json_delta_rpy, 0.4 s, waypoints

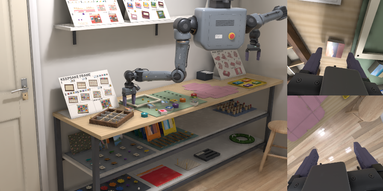R 389 -533 304, 0 0 -100, 0 -100 0, 94. L 209 570 57, 0 0 -100, 35 -94 0, 66. Base. Camera -2386 1228 908, 92 -27 -28, -28 -96 1

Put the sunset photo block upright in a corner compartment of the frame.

{"right": {"position": {"x": 0.0, "y": 0.1, "z": -0.1}}, "left": {"position": {"x": -1.5, "y": 0.2, "z": -16.8}, "rotation": {"roll": 0.0, "pitch": -0.1, "yaw": 0.0}}}
